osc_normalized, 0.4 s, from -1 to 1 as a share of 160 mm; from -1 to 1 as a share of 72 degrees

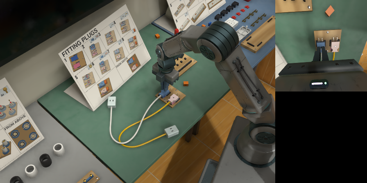R 497 -131 811, 0 0 -100, -96 27 0, 5. Base. Camera 147 788 1932, 30 -57 -76, -90 -44 -2

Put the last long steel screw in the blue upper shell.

[-0.001, 0.002, -0.040, 0.000, 0.000, 0.000, 0.90, 0.000, 0.000, 0.000]
